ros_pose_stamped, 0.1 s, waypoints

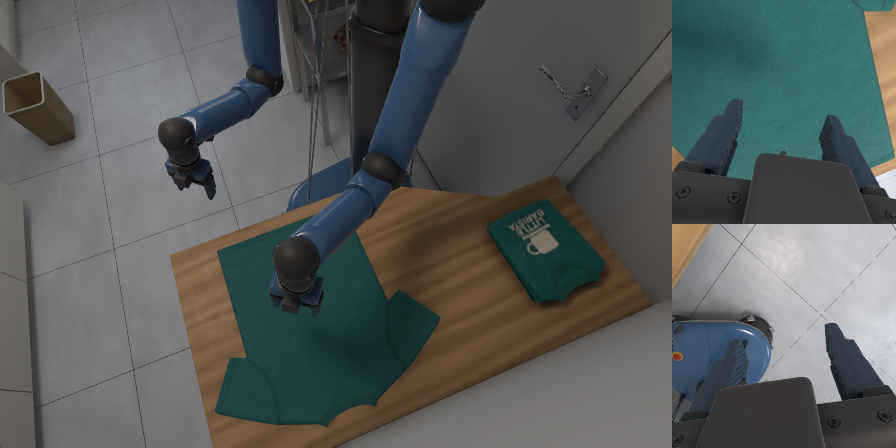R 457 -240 80, 9 -13 -99, 24 -96 14, 73. L 595 176 141, 13 -6 -99, 28 -96 9, 73. Base. Camera 722 388 987, -35 -25 -90, -51 86 -4
right_pose: {position: {x: 0.4569, y: -0.2405, z: 0.0798}, orientation: {x: 0.989, y: 0.123, z: 0.037, w: 0.069}}
right_gripper: {position: 0.0730}
left_pose: {position: {x: 0.5954, y: 0.1762, z: 0.1410}, orientation: {x: 0.987, y: 0.142, z: 0.063, w: 0.038}}
left_gripper: {position: 0.0730}
base: {forward: 0.0000, left: 0.0000, turn_left: 0.000}

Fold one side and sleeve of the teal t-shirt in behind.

right_pose: {position: {x: 0.4169, y: -0.1132, z: 0.0698}, orientation: {x: 0.966, y: 0.238, z: 0.047, w: 0.084}}
right_gripper: {position: 0.0580}
left_pose: {position: {x: 0.5483, y: 0.2761, z: 0.1010}, orientation: {x: 0.962, y: 0.257, z: 0.080, w: 0.047}}
left_gripper: {position: 0.0580}
base: {forward: 0.0000, left: -0.0001, turn_left: 0.000}
